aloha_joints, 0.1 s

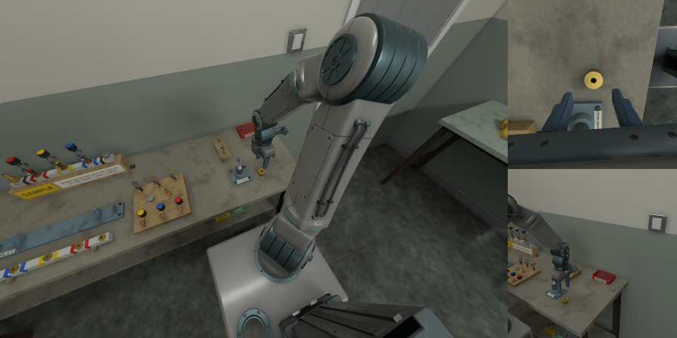R joints 61 19 51 130 -23 40 -88, 408 -98 92, 0 1 -100, -100 -6 0, 52. Torso joints 511. Camera -8 120 664, 55 -24 -80, -40 -92 0
[1.062, 0.335, 0.885, 2.273, -0.394, 0.692, -1.530, 0.47, 0.511]

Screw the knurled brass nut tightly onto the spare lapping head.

[1.029, 0.380, 0.855, 2.281, -0.462, 0.671, -1.540, 0.47, 0.511]
